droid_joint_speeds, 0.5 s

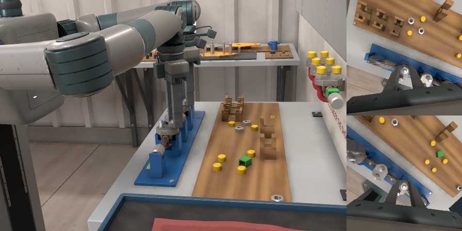R joints 95 25 -85 108 -83 96 -130, 545 -64 95, 0 0 -100, 55 -84 0, 32. L joints 98 34 -88 114 -82 93 -66, 533 125 95, 0 0 -100, 55 -84 0, 32. Torso joints 613. Camera 818 -1006 447, -27 91 -33, 96 26 -6

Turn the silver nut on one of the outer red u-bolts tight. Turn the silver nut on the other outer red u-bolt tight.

[-0.02, 0.00, 0.02, 0.00, 0.00, 0.01, -0.04, 1.00, -0.02, 0.00, 0.02, -0.01, -0.01, 0.02, 0.05, 1.00, 0.000]
